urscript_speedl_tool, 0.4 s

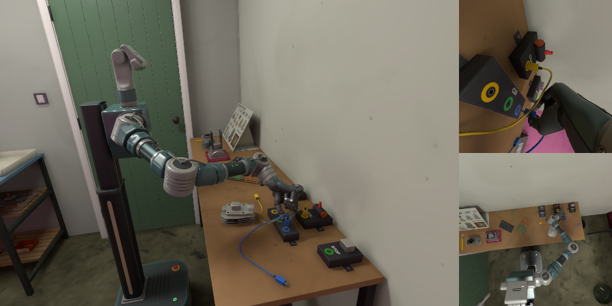R 175 508 717, -12 60 -79, 99 5 -11, 3, tips 14 34 124, 16 58 126, 6 45 65, -10 42 57, -21 42 52. Base. Camera 581, -2 35 94, 100 5 0

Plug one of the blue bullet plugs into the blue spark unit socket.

speedl(in_tool([0.014, 0.000, 0.012, -0.04, -0.11, 0.06]), a=5)
rq_move(255)
set_thumb([0.000, 0.000, 0.000])
set_index([0.000, 0.000, 0.000])
set_middle([0.000, 0.000, 0.000])
set_ring([0.000, 0.000, 0.000])
set_little([0.000, 0.000, 0.000])
set_base([0.000, 0.000, 0.000])
